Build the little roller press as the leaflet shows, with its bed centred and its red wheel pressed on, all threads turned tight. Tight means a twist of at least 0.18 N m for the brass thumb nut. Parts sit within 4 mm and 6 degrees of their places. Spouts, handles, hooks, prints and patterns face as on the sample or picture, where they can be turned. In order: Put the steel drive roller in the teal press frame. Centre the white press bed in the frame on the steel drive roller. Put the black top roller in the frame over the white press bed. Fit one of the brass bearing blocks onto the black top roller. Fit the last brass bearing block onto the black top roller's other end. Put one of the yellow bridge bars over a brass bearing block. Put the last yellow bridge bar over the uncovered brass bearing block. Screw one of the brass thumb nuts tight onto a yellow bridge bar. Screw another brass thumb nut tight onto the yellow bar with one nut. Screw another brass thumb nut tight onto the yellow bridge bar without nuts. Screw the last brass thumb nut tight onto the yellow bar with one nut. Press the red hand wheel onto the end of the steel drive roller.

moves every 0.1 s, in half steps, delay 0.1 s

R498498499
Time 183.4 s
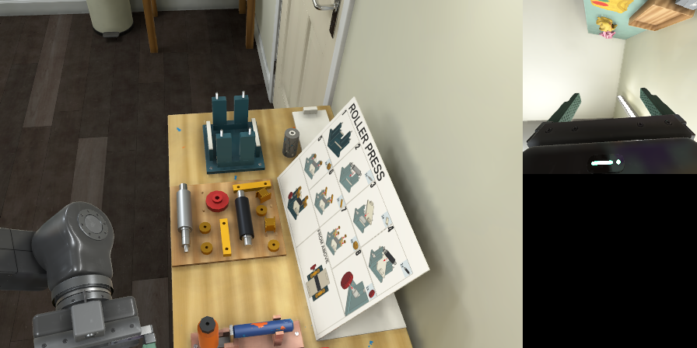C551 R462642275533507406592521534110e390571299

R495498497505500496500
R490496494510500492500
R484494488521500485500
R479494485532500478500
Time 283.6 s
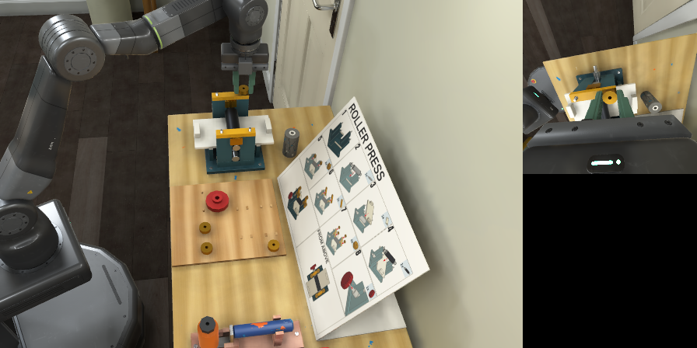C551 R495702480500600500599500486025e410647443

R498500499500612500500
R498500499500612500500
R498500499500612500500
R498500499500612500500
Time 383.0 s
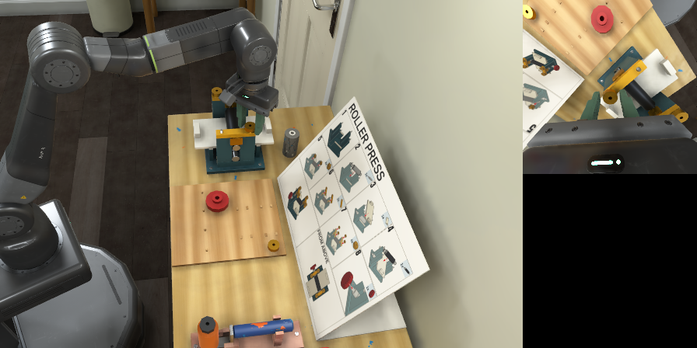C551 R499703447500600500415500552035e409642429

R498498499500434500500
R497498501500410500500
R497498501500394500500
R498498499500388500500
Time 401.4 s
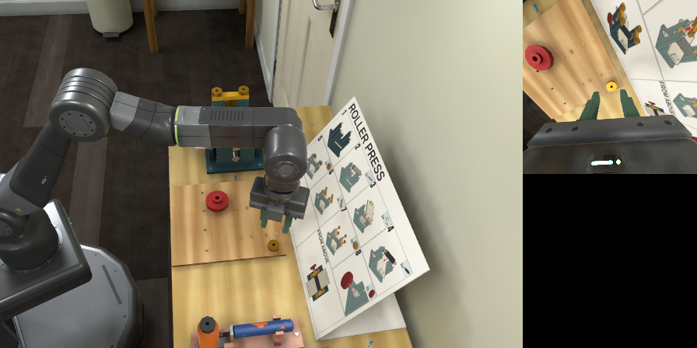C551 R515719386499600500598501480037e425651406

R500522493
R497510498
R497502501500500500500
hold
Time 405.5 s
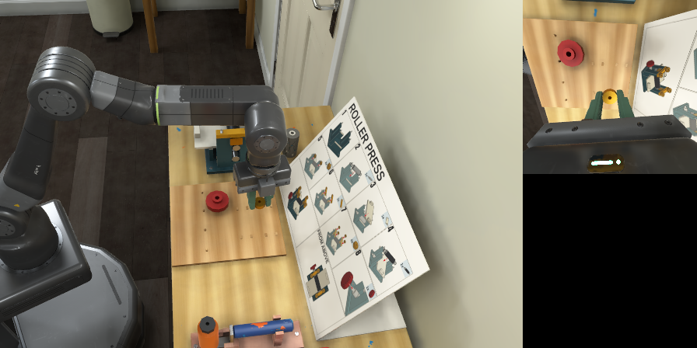C551 R504714406500600500591500542025e412642414

R460462569500414500500
R461462567500414500500
R463462569502414501500
R459458574502414501500
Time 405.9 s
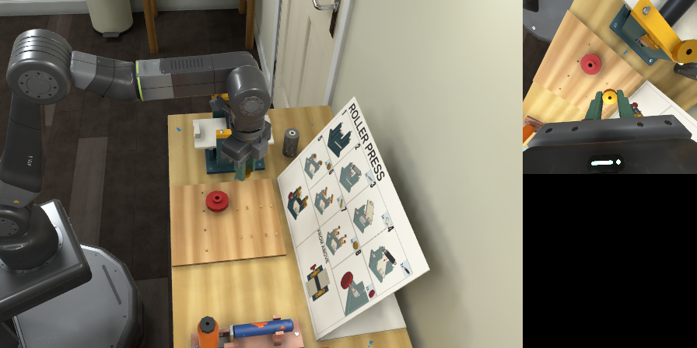C551 R496707419500600499554500584025e405639417

R456456579500416500500
R454456579500424500500
R456460576502436501500
R463476564502454501500
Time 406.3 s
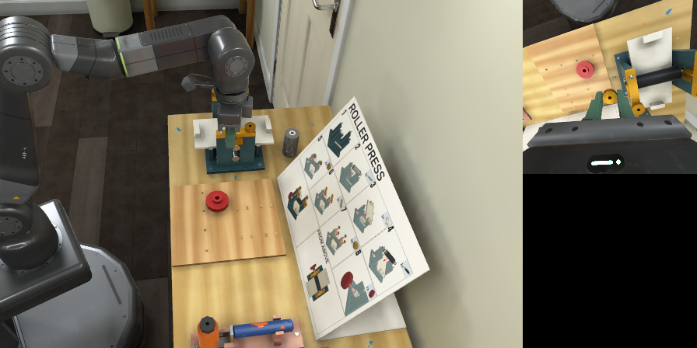C551 R486698438500600500493500600025e395635422

R470492549500470500500
R482508529500484500500
R493514512
R497512501
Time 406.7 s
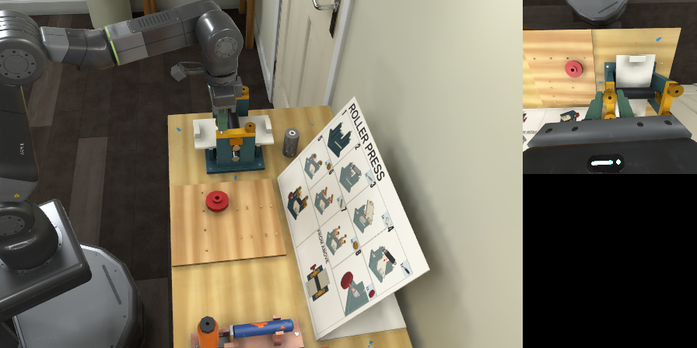C551 R482698445500600500478500598025e393634424

hold
R498498499
hold
hold
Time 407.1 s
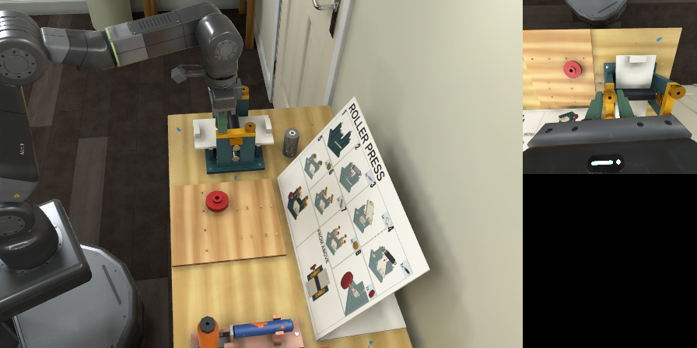C551 R482699445500600500478500598025e393634424

hold
hold
R498500499
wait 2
R498498499
hold
R498500499
R498504499
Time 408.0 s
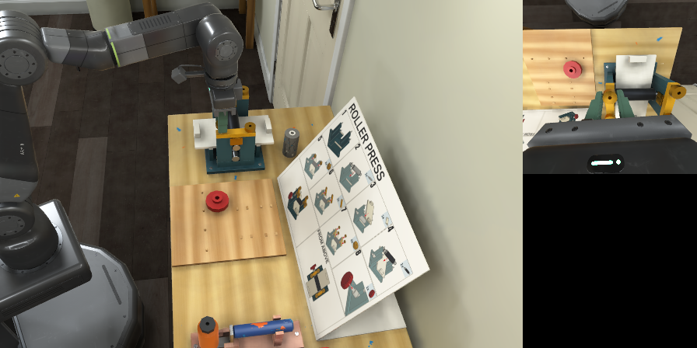C551 R483699445500600500478500598025e393634424

R498508499
R498508499
R497508498
R497508498
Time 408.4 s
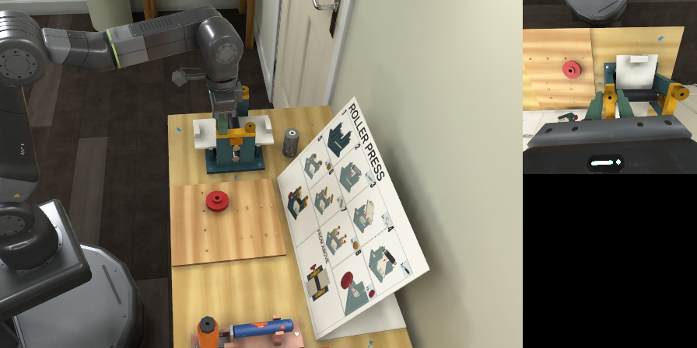C551 R483701445500600500478500598025e393634424

R498506499
hold
hold
R498500499500524500500
R498500499500552500500
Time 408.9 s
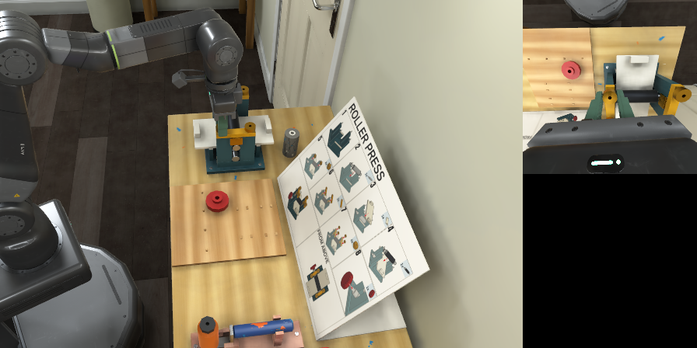C551 R483702445500600500478500598025e393634424

R498500499500582500500
R498500499500602500500
R498500499500610500500
R498500499500612500500
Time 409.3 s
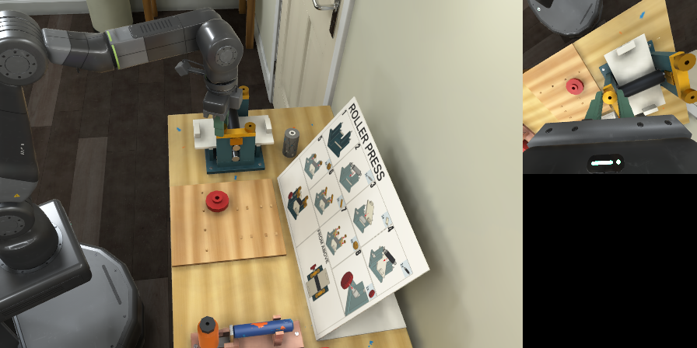C551 R483702445500600500533500594025e393634424

R497500498500612500500
R497500498500612500500
R497500498500612500500
R497500498500612500500
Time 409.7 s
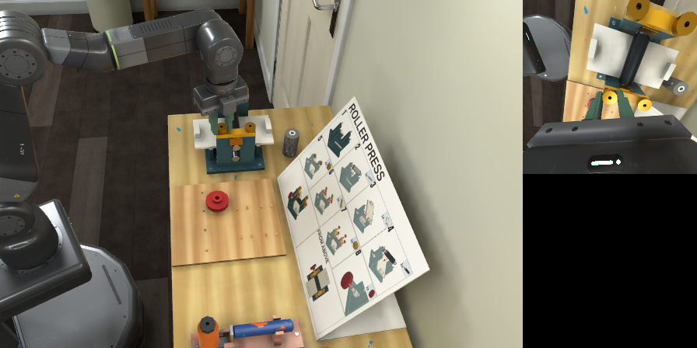C551 R482702445500600500592500539025e393634424

R497500498500612500500
R497500498500612500500
R497500498499612502500
R497500498499612502500
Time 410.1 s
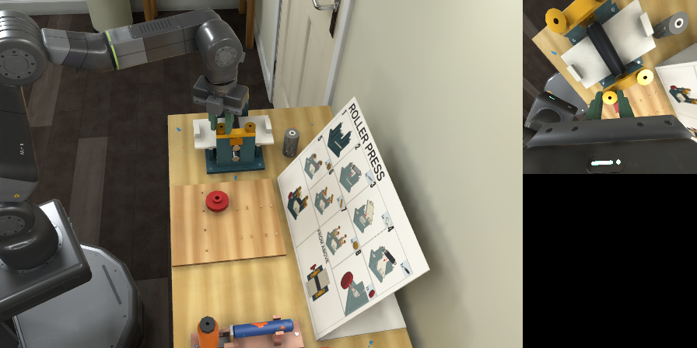C551 R482702445500600500586500449025e393634424

R498500499500614500500
R498500499500614500500
R498500499500612500500
R498500499500612500500
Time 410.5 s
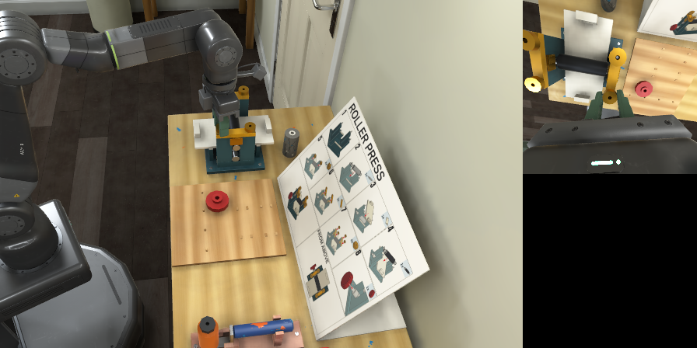C551 R482702445500600500530500405025e393634424

R498500499500612500500
R498500499500612500500
R498500499500612500500
R498500499500612500500
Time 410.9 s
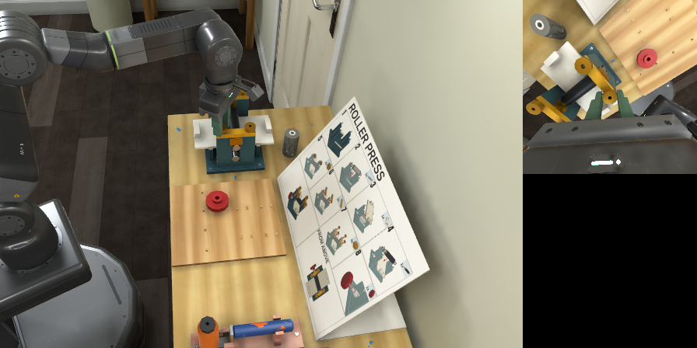C551 R482702445500600500450500414025e393634424

R498500499500612500500
R498500499500612500500
R498500499500612500500
R498500499500610500500
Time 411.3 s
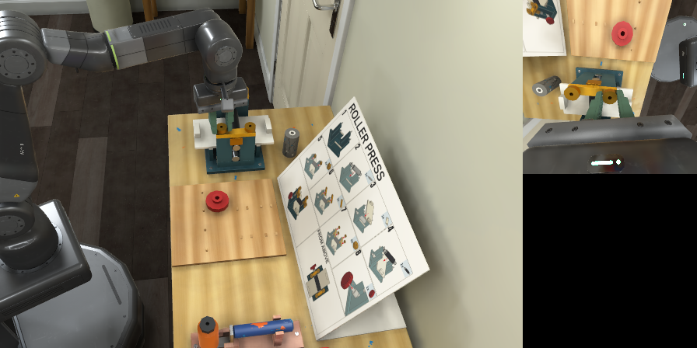C551 R482702445500600500402500479025e393634424

R498500499500592500500
R498500499500566500500
R498500499500536500500
hold
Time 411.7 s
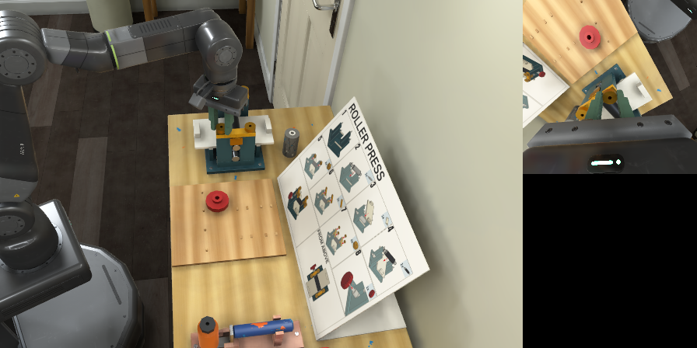C551 R483702445500600500410500544025e393634424

hold
hold
R498500499500500500510
R498500499500500500506
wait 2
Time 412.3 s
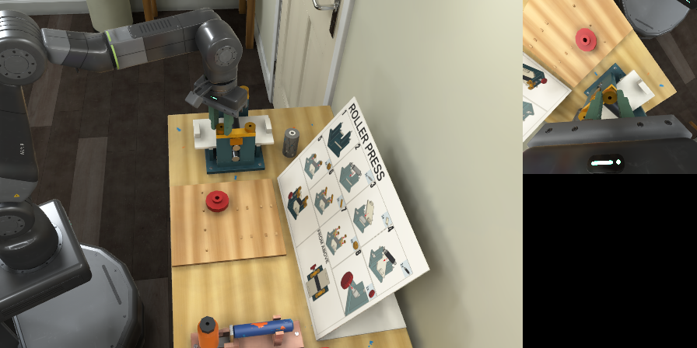C551 R483702445500600500413500549029e393634424

hold
hold
R498498499500488500500
R498498499500464500500
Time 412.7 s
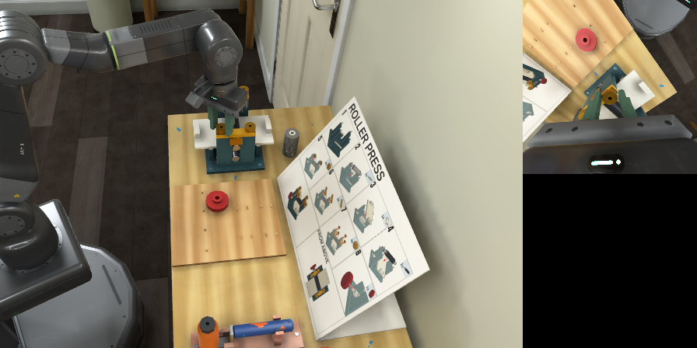C551 R483703445500600500412500548031e393634424

R498498499500434500500
R496498500500408500500
R496498500500394500500
R498498499500390500500
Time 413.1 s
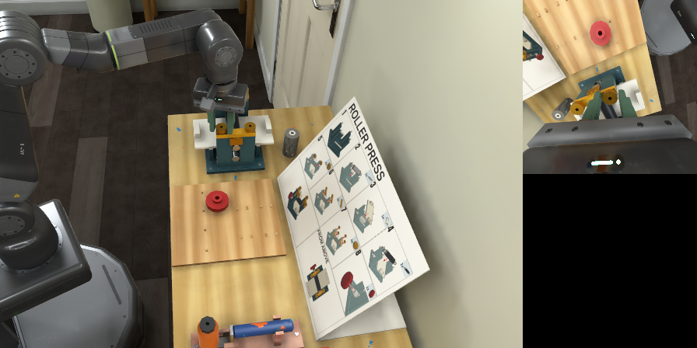C551 R482702445500600500400500506031e393634424

R498498499500388500500
R498500499500388500500
R497498501500388500500
R498498499500388500500
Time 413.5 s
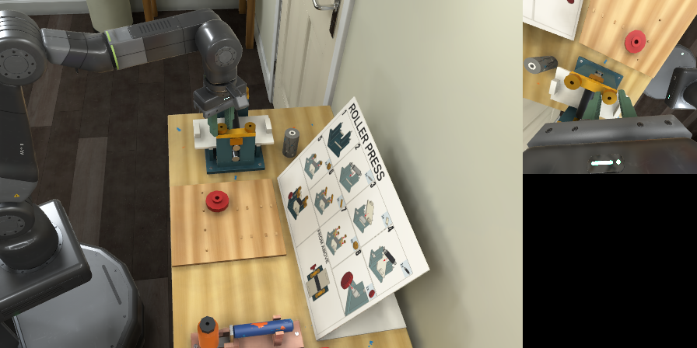C551 R482703445500600500435500424031e393634424

R498498499500386500500
R498498499500386500500
R498498499500388500500
R498500499500388500500
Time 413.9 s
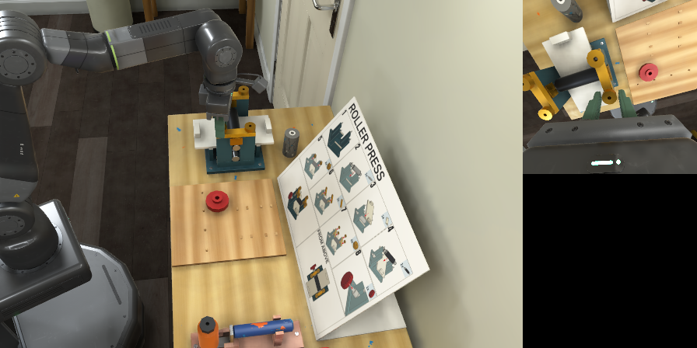C551 R482702445500600500514500401031e393634424

R498500499500388500500
R497498501500388500500
R498498499500388500500
R498498499500388500500
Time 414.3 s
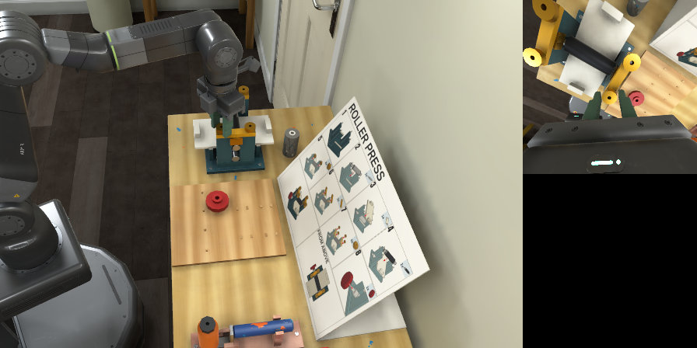C551 R482702445500600500576500435031e393634424

R498498499500388500500
R497498501500388500500
R498498499500388500500
R498498499501388498500
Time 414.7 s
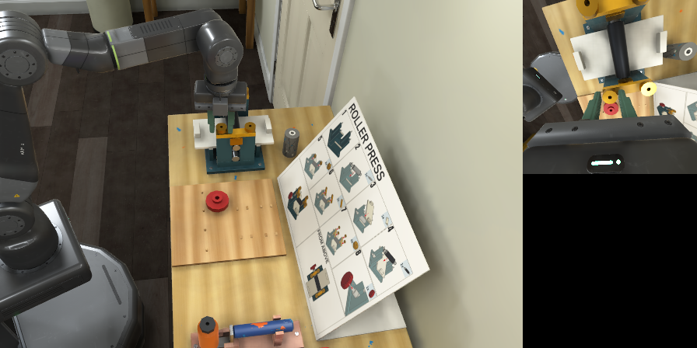C551 R482702445499600500599501512031e393634424

R498500499501388498500
R497500501500388500500
R499498502500388500500
R500498500500386500500
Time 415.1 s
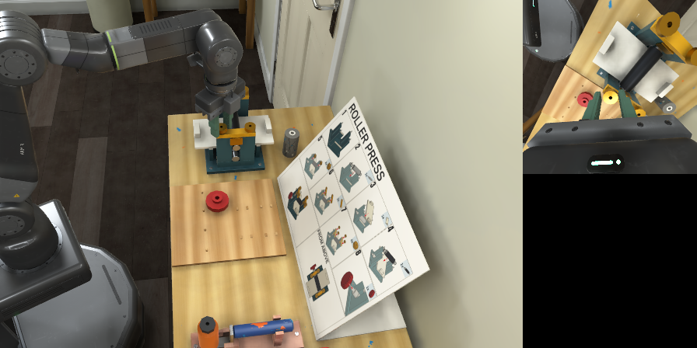C551 R482702445500600500558500582031e393634424

R498498499500398500500
R498498499500420500500
R498498499501450498500
R498498499501478498500
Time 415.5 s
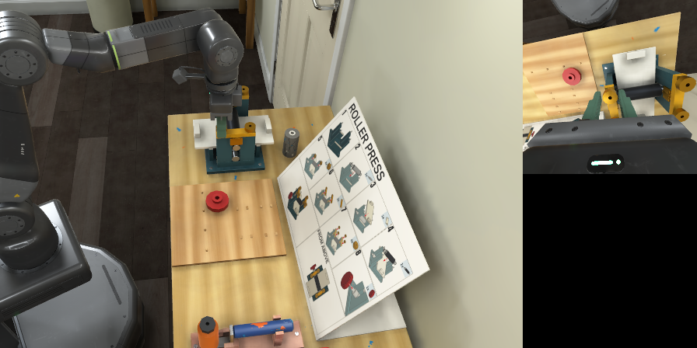C551 R483702445500600500488500599031e393634424

hold
hold
R497500501500500500469
hold
hold
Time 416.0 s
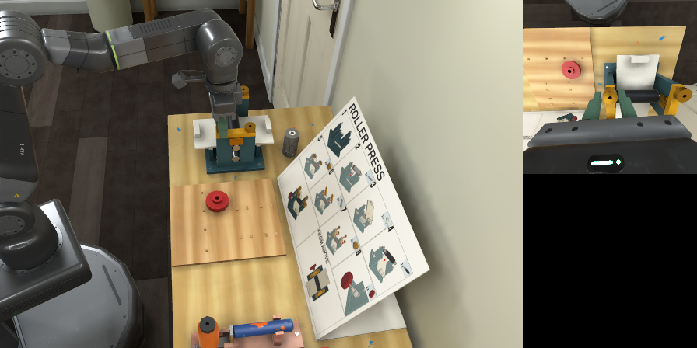C551 R483702445500600500478500598031e393634424

R498498499
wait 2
R498498499500504500500
R498498499500524500500
R498498499500550500500
